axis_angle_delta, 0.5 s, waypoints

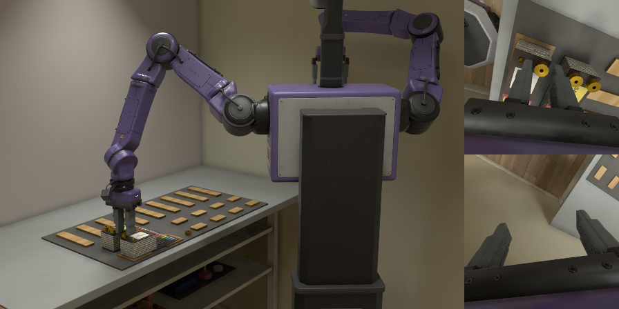R 483 -75 462, 0 0 -100, 0 100 0, 94. L 69 583 88, 0 0 -100, 49 87 0, 28. Base. Camera -1448 280 678, 97 -1 -24, -1 -100 -1

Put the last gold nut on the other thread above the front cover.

right position: 0.0 0.0 0.0
left position: 2.8 -3.3 1.3; rotation: 0.00 0.00 1.00 27.5
base: 0.0 0.0 0.0
